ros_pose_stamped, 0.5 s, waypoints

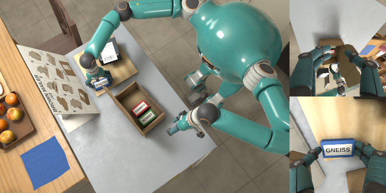R 648 -259 814, 0 0 -100, -98 19 0, 84, tips 0 -51 146, 12 50 146, -12 50 146. L 501 188 991, 37 -29 -88, 92 23 31, 34, tips 0 26 145, 12 -25 146, -12 -25 146. Base. Camera 671 386 2018, -13 -34 -93, -83 55 -8
right_pose: {position: {x: 0.6484, y: -0.2587, z: 0.8141}, orientation: {x: -0.636, y: 0.771, z: 0.003, w: 0.000}}
right_gripper: {position: 0.0840}
right_thumb: {thumb_x: 0.0000, thumb_y: -0.0509, thumb_z: 0.1455}
right_index: {index_x: 0.0115, index_y: 0.0502, index_z: 0.1464}
right_middle: {middle_x: -0.0115, middle_y: 0.0502, middle_z: 0.1463}
left_pose: {position: {x: 0.5011, y: 0.1880, z: 0.9912}, orientation: {x: 0.622, y: 0.745, z: 0.005, w: 0.242}}
left_gripper: {position: 0.0344}
left_thumb: {thumb_x: 0.0000, thumb_y: 0.0265, thumb_z: 0.1455}
left_index: {index_x: 0.0115, index_y: -0.0252, index_z: 0.1465}
left_middle: {middle_x: -0.0115, middle_y: -0.0249, middle_z: 0.1463}
base: {forward: 0.0000, left: 0.0000, turn_left: 0.000}

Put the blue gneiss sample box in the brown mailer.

right_pose: {position: {x: 0.6483, y: -0.2588, z: 0.8462}, orientation: {x: -0.636, y: 0.771, z: 0.003, w: 0.000}}
right_gripper: {position: 0.0649}
right_thumb: {thumb_x: 0.0000, thumb_y: -0.0378, thumb_z: 0.1455}
right_index: {index_x: 0.0115, index_y: 0.0386, index_z: 0.1464}
right_middle: {middle_x: -0.0115, middle_y: 0.0385, middle_z: 0.1464}
left_pose: {position: {x: 0.5010, y: 0.1880, z: 0.9911}, orientation: {x: 0.622, y: 0.745, z: 0.005, w: 0.242}}
left_gripper: {position: 0.0342}
left_thumb: {thumb_x: 0.0000, thumb_y: 0.0265, thumb_z: 0.1456}
left_index: {index_x: 0.0115, index_y: -0.0249, index_z: 0.1465}
left_middle: {middle_x: -0.0115, middle_y: -0.0251, middle_z: 0.1463}
base: {forward: -0.0002, left: 0.0001, turn_left: 0.000}
